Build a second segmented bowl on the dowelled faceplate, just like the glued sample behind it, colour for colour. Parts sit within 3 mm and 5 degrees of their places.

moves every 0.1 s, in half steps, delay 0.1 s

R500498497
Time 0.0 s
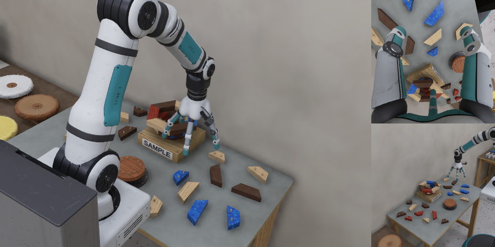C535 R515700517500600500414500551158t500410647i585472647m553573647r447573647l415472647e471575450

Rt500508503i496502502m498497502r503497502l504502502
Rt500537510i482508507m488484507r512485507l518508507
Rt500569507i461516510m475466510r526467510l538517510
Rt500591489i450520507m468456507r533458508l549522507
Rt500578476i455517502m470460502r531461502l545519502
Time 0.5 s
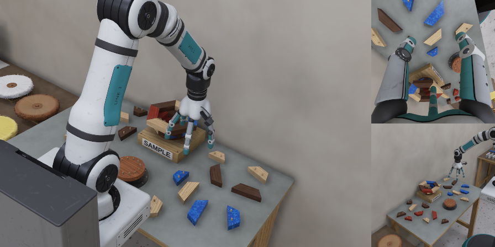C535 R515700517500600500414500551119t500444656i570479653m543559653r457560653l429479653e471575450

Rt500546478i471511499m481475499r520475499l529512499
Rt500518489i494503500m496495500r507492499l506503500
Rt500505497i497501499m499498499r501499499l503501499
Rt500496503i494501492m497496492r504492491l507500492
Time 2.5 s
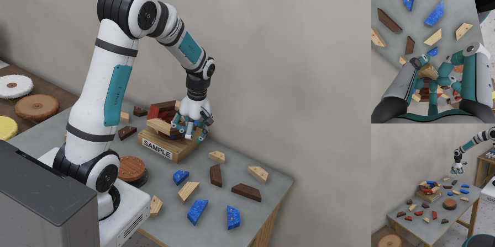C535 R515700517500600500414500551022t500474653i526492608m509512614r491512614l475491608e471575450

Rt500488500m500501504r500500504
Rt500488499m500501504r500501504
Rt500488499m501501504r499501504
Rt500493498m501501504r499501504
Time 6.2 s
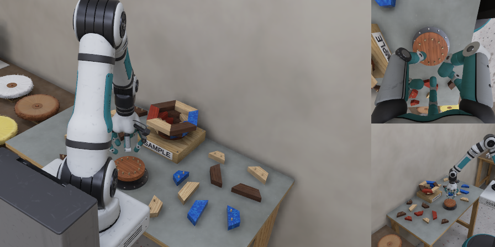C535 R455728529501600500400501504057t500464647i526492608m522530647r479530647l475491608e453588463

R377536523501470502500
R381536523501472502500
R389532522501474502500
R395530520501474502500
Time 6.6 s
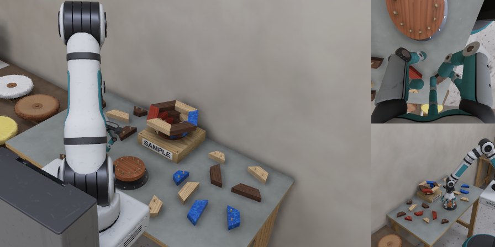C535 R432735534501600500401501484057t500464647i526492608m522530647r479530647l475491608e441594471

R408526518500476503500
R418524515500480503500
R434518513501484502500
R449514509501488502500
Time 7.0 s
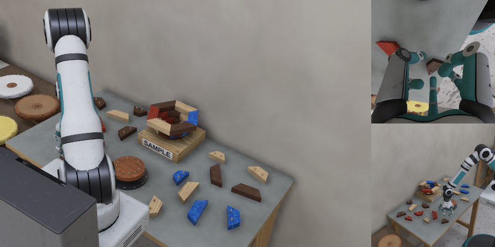C535 R409743539501600499406500465057t500464647i526492608m522530647r479530647l475491608e431601478

R472506503
R490500500501498502500
hold
R502498499
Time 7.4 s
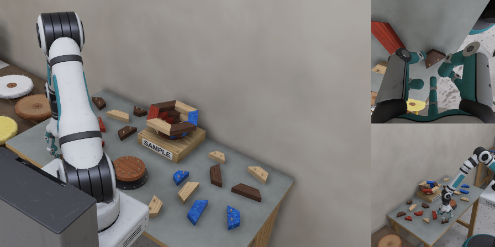C535 R401745540500600500409500460057t500464647i526492608m522530647r479530647l475491608e427604479

hold
hold
R500512497
R500528500
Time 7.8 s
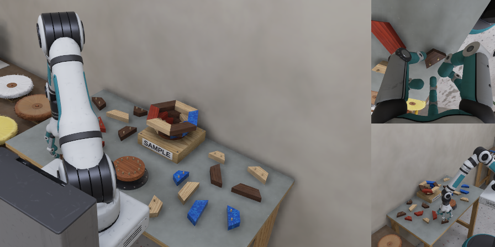C535 R401745541500600500409500460057t500464647i526492608m522530647r479530647l475491608e427604479

R500540500
R500542500
R499540498
R500534497
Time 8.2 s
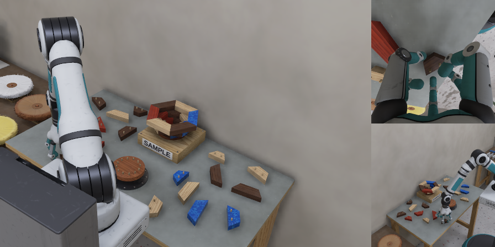C535 R401754541500600500409500460057t500464647i526492608m522530647r479530647l475491608e426609483

R500518497
R502504499
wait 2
Rt500503501m498498501r501498501
hold
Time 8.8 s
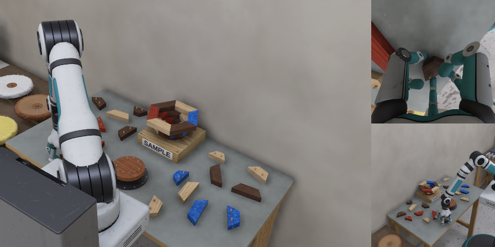C535 R401758541500600500409500460057t500464647i526492608m522530647r479530647l475491608e425612486

Rt500503501
Rt500504501m499498501r501498501
Rm499498501r502498501
Rt500504501
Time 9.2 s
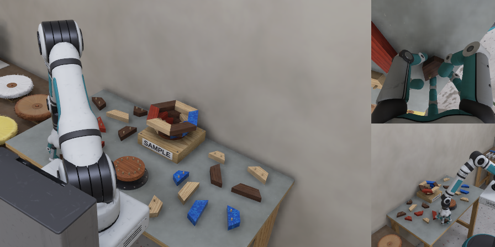C535 R401757541500600500409500460051t500468649i526492608m520528648r480528648l475491608e425612486

Rt500504501m499498500r502498500
Rm499498500r501498500
Rt500504500m498498500r501498500
Rt500504500r501498500
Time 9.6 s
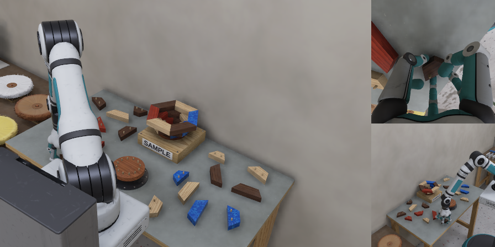C535 R401757541500600500409500460044t500473650i526492608m519525649r482525649l475491608e425612486

Rm498498500r501498500
Rt500504500r502498500
R500496497t500504500m499498500
R500490497t500504500m499498500
R500482497t500504500r501498500
R500470497t500504500
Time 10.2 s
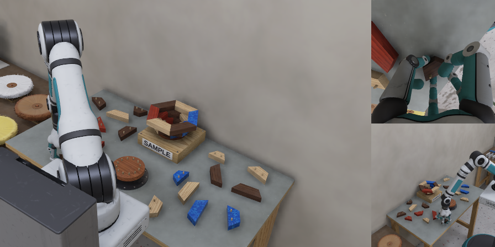C535 R401757541500600500409500460040t500475651i526492608m517525650r483525649l475491608e425612485

R505460496500502500500r501497500
R522458496500512500500t500504500m499497500
R544460494500524500500
R565462493500536500500
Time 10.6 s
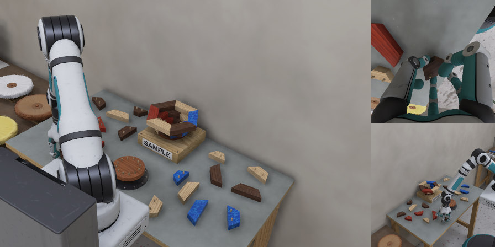C535 R403750541500600500407500463040t500476652i526492608m517525650r483525650l475491608e427607482

R581466491500546500500
R593470490500552500500
R597474489499556498500
R600478489499558498500
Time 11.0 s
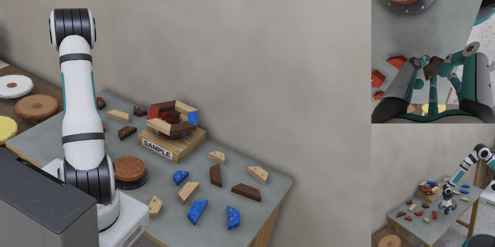C535 R416744540500600501401500489040t500476653i526492608m517525650r483525650l475491608e436600478

R600482489500558500500
R596488490500556500500
R586492490499550498500
R571498491499540498500
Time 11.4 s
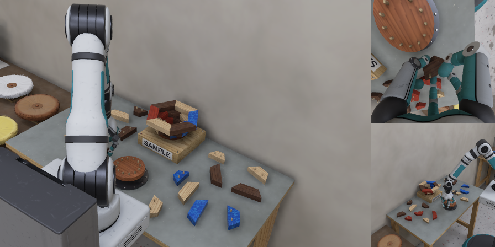C535 R440739537499600500407499536040t500476653i526492608m517525650r483525650l475491608e447596475

R555502493500532500500
R532508496502518499500
R512514496
R500510497
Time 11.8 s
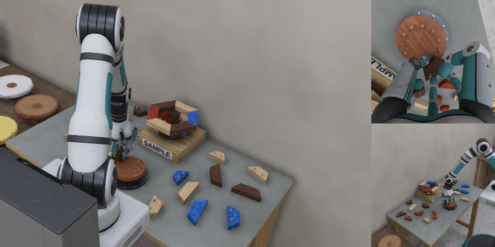C535 R452740536499600500418499557040t500476653i526492608m517525650r483525650l475491608e452596475

hold
R500498497500500500500
hold
hold
R499498496
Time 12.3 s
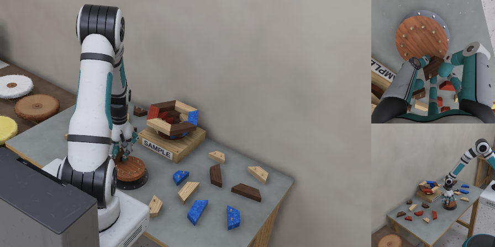C535 R452742536500600500418500557040t500476653i526492608m517525650r483525650l475491608e452597476

R501500494500498500500
R501502494
R502504496
R500506497
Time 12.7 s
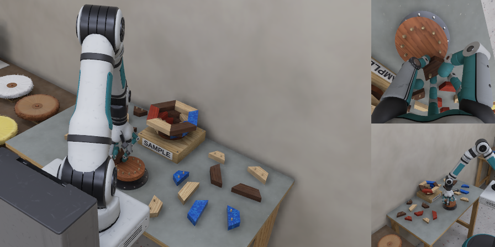C535 R452742536500600500417500556040t500476653i526492608m517525650r483525650l475491608e452597476

R500506497
R500504497
hold
hold
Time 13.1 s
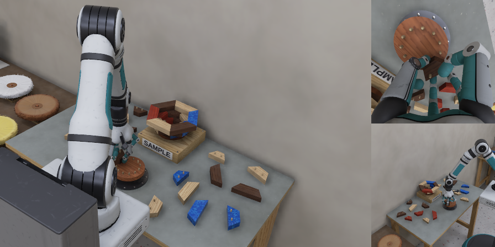C535 R452744536500600500417500556040t500476653i526492608m517525650r483525650l475491608e452598477

R500500497
hold
R500504497
R500506497
R500504497
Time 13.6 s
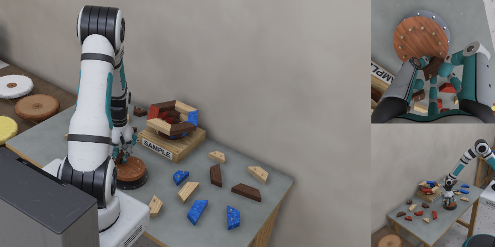C535 R452744536500600500417500556040t500476653i526492608m517525650r483525650l475491608e452598477

R500502497
R500502497
hold
hold
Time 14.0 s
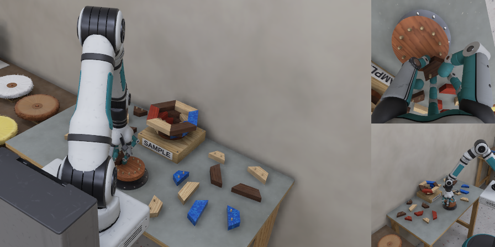C535 R452745536500600500417500556040t500476653i526492608m517525650r483525650l475491608e452599478

hold
Rt500497500m501502500r498503500
hold
Rt500497500m502502500
Rt500497500m502502500r499501500
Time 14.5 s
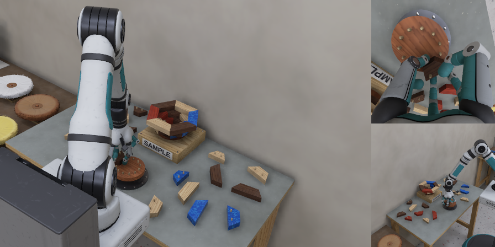C535 R452746536500600500417500556045t500473653i526492608m518526650r481527650l475491608e452599478

Rt500497500m502502500
Rt500497500r500499500
Rt500497499m502502500r499500499
Rt500497499r498502500
Rt500497499r498502500
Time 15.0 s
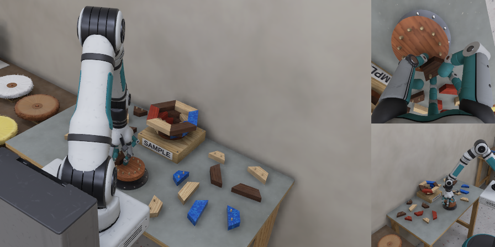C535 R452746536500600500417500556049t500470653i526492608m520528650r481527650l475491608e452599478

Rt500497499m502502499r499502500
Rt500497499r499502499
Rt500497499r499502499
R500496497t500495496m501501498r498502498
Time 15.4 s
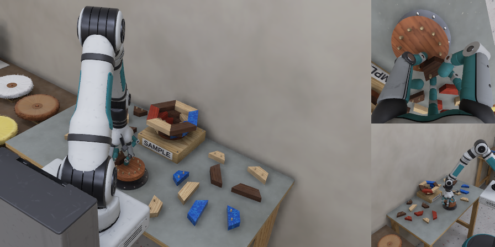C535 R452746536500600500417500556055t500466651i526492608m522530650r479529650l475491608e452599478

R500488497t500498496m500500498r499501498
R502480496m500499498r500500498
R502468496m499499498
R503458500
